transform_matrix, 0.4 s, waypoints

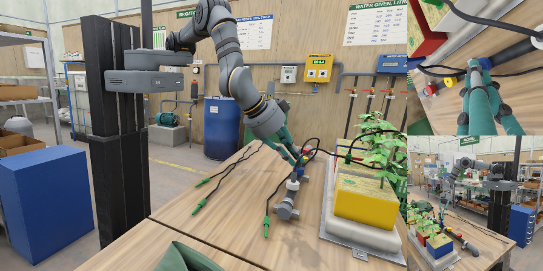R 669 -12 92, 53 43 -73, 25 -90 -35, 15. Base. Camera 724 -691 320, -46 85 -25, 87 49 2
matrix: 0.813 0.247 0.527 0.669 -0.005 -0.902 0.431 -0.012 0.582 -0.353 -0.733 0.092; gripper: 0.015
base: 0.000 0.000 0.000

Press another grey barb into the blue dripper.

matrix: 0.827 0.243 0.508 0.668 0.004 -0.905 0.426 -0.011 0.563 -0.350 -0.749 0.080; gripper: 0.000
